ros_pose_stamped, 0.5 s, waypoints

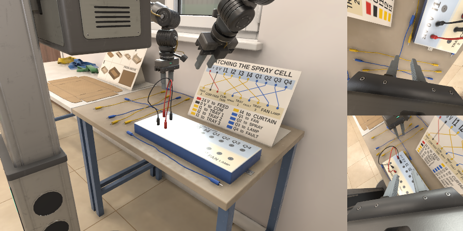R 410 -73 1047, 17 62 -77, 96 -26 0, 35. L 489 220 890, -1 -1 -100, -99 -11 1, 32. Base. Camera -176 -612 1208, 59 70 -40, 77 -64 1
right_pose: {position: {x: 0.4098, y: -0.0731, z: 1.0468}, orientation: {x: -0.747, y: -0.570, z: -0.272, w: 0.208}}
right_gripper: {position: 0.0353}
left_pose: {position: {x: 0.4894, y: 0.2198, z: 0.8905}, orientation: {x: 0.745, y: -0.667, z: 0.002, w: 0.007}}
left_gripper: {position: 0.0316}
base: {forward: 0.0000, left: 0.0000, turn_left: 0.000}

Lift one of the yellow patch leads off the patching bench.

right_pose: {position: {x: 0.4097, y: -0.0733, z: 1.0468}, orientation: {x: -0.746, y: -0.570, z: -0.272, w: 0.209}}
left_pose: {position: {x: 0.4994, y: 0.1044, z: 0.8392}, orientation: {x: 0.739, y: -0.674, z: -0.002, w: 0.003}}
base: {forward: 0.0001, left: 0.0000, turn_left: 0.000}
